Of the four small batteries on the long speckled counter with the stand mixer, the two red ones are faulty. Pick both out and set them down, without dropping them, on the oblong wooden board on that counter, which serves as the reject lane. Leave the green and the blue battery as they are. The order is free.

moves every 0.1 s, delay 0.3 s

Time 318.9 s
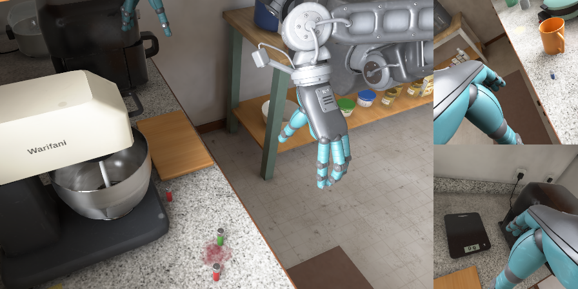C543 R458590456496599484406501533096t515488623i521606624m504606625r487607622e497558545 L540607359487599504451491587096t515512623i521394624m504394625r487393622e625554384

hold
Lm500502500
Li498500500m500519499r500511501
Li496500500m500544485r500542494
Li495500500m502555462r502564467
Lm502542456r503552448
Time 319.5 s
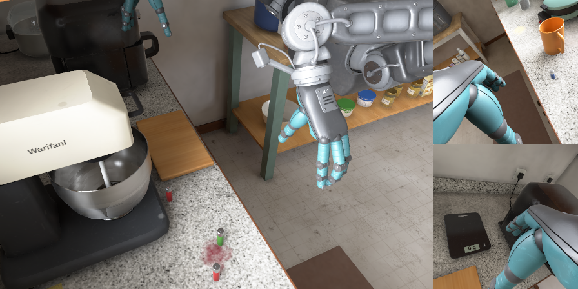C543 R458590456496599484406501533096t515488623i521606624m504606625r487607622e497558545 L540607359487599504451491587096t515512623i521394624m504395625r487393622e625554384

Li498500500m502519468r503525455
Lr501503475
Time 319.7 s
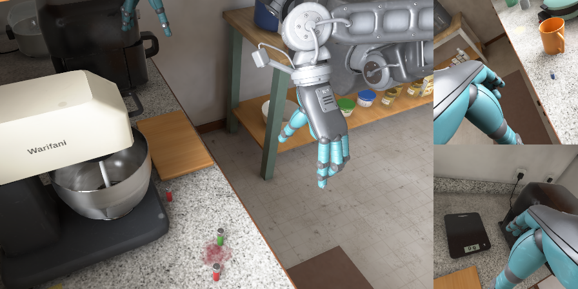C543 R458590456496599484406501533096t515488623i521606624m504606625r487607622e497558545 L540607359487599504451491587086t515512623i518395624m504427618r487422620e625554384

Lm500501494r500500492
Lt500499500i500501500m500500496r500499496
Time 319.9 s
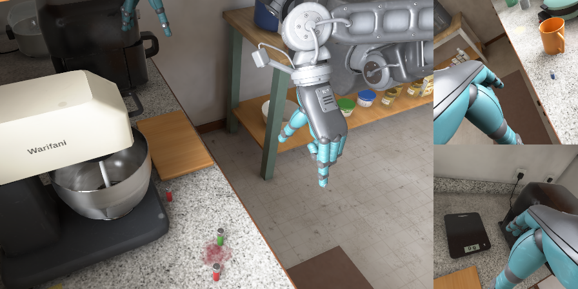C543 R458590456496599484406501533096t515488623i521606624m504606625r487607622e497558545 L540607359487599504451491587072t515512623i516396624m506455585r490460581e625554384

L501501499499501502500t500488501i500511501
L503503498498503504500t500486501i500512501m500500498
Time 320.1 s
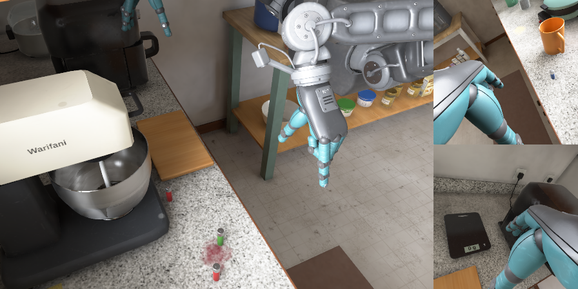C543 R458590456496599484406501533096t515488623i521606624m504606625r487607622e497558545 L540607359487599504451491587072t515512623i516395624m506457578r490460568e625554384

L504507495496506508500t500485501i500515501
L504511492494509512500t500487500i500514500
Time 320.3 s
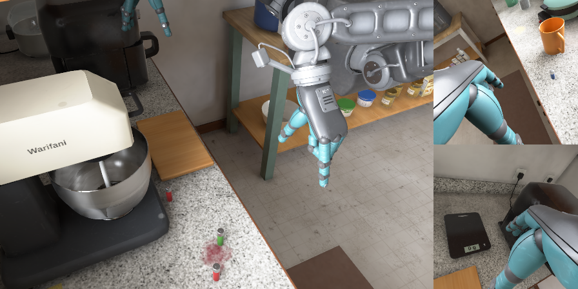C543 R458590456496599484406501533096t515488623i521606624m504606625r487607622e497558545 L540607359486599503452491587067t515509624i516398625m506457575r490460566e625554384

L500517489494511514500t500487500i500513500
L495523486493511514500t500487500i500512500
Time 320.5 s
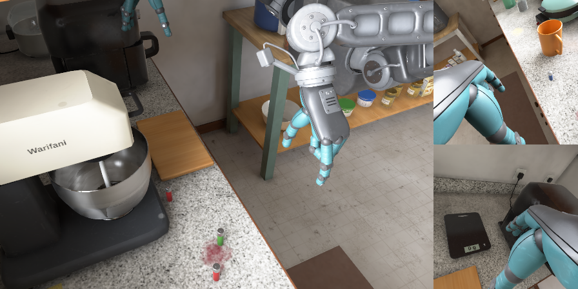C543 R458590456496599484406501533096t515488623i521606624m504606625r487607622e497558545 L541608358483599502454490588054t515500624i516406625m506457575r490460566e627555383

L487530482493511514500t500488500i500512500
L481536479493511514500t500490500i500505500
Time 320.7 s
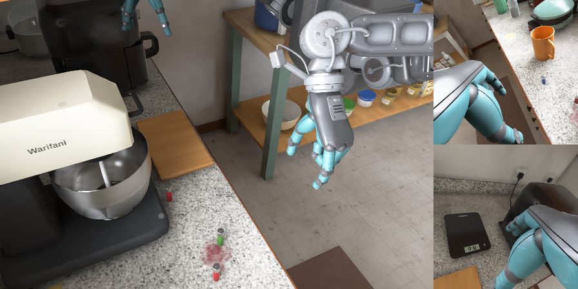C543 R458590456496599484406502533096t515488623i521606624m504606625r487607622e496558545 L541612356471596499464490593039t515491624i516417625m506457574r490460566e636564379

L476540477494510514500t500497500i500505500e505535486
L473542476494509513500t500498500i499503500e499530487
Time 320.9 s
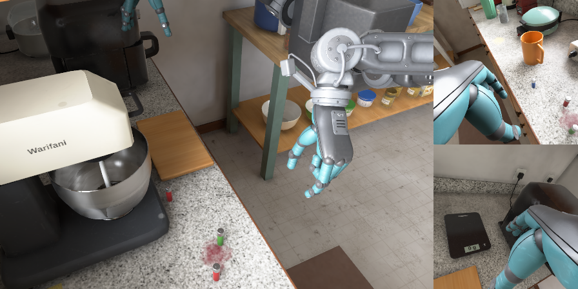C543 R458590456496599484406502533096t515488623i521606624m504606625r487607622e496558545 L538617352462592497472492596028t515483624i516424625m506457574r490460566e640572376

L471542475494508511500t500501500i499501500
L470541475495508510500t500492498i500508498m500500499r500500499
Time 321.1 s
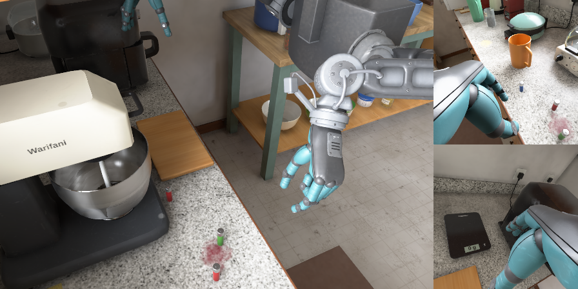C543 R458590456496599484406501533096t515488623i521606624m504606625r487607622e497558545 L534623349455589497479493598022t515479624i516427625m506457574r490460566e641577374

L474536478496506509500t500499500i500501500m500499500r499500500
L480528483496504507500t500493499i501507499m500500499r500500499e493534491
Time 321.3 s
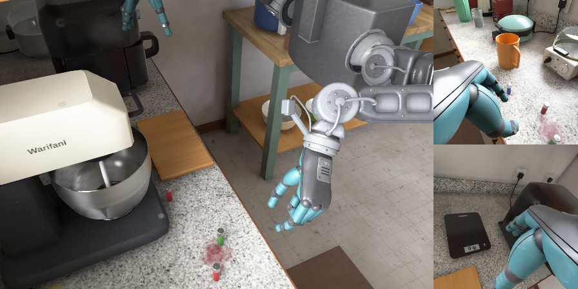C543 R458590456496599484406501533096t515488623i521606624m504606625r487607622e497558545 L528632344447585497486495599021t515479624i515428625m506457574r490460566e641583371

L488517489497502504500t501489498i502511498m500500497r500500497e494521495
L495507494t500501500i500498500m500500501r500500501e497508498
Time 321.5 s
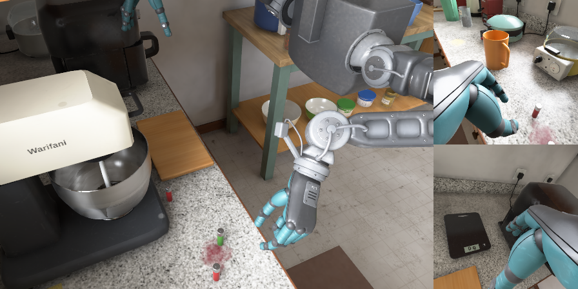C543 R458590456496599484406501533096t515488623i521606624m504606625r487607622e496558545 L520641339440580498493498600016t515475624i515432624m506457573r490460565e638595367

Li499494501e500500500
Lt499508502r500500502
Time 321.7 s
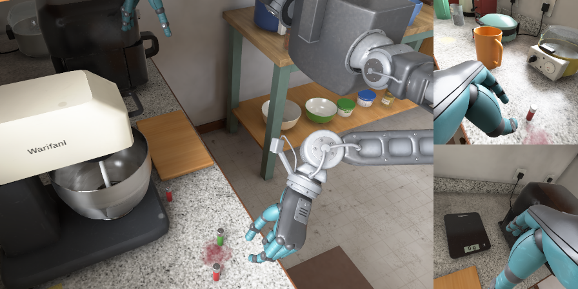C543 R458590456496599484406501533096t515488623i521606624m504606625r487607622e497558545 L517645337438578497495500600011t515472623i516436624m506457573r490460565e636600366

hold
hold
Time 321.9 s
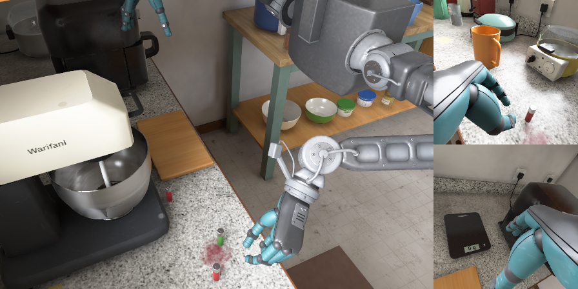C543 R458590456496599484406501533096t515488623i521606624m504606625r487607622e497558545 L516646336437578497495500600010t516471623i516435624m506457573r490460565e636601366

L498502498
L493504496
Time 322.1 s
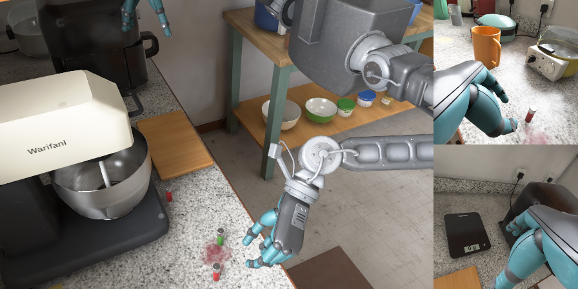C543 R458590456496599484406501533096t515488623i521606624m504606625r487607622e497559545 L516646336437578497495500600018t515476624i516430625m506457574r490460566e636600366

L489506495
L487506495
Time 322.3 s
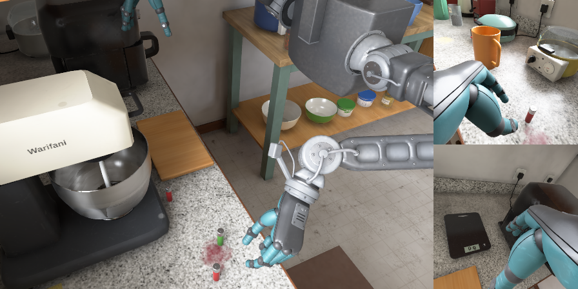C543 R458590456496599484406501533096t515488623i521606624m504606625r487607622e497559545 L516646336437578497495500600019t515477625i516430625m506457574r490460566e636600366

L484509495
L476516495
